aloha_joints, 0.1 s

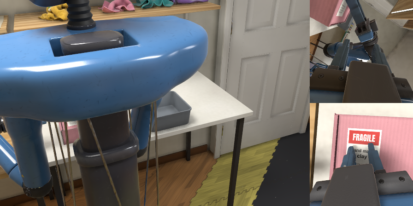R joints -42 8 130 -16 -105 19, 448 33 872, 56 15 -81, 25 -97 0, 30. L joints 35 -5 126 99 -113 51, 367 168 946, 19 -98 -8, 34 -1 94, 50. Torso joints 534. Base. Camera -826 118 1584, 82 -31 -48, -37 -93 -3
[0.612, -0.087, 2.193, 1.721, -1.967, 0.887, 0.53, -0.728, 0.132, 2.274, -0.278, -1.831, 0.325, 0.31, 0.534, 0.000, 0.000, 0.000]

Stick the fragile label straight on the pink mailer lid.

[0.612, -0.087, 2.195, 1.721, -1.968, 0.888, 0.53, -0.732, 0.144, 2.289, -0.278, -1.862, 0.322, 0.31, 0.534, 0.000, 0.000, 0.000]
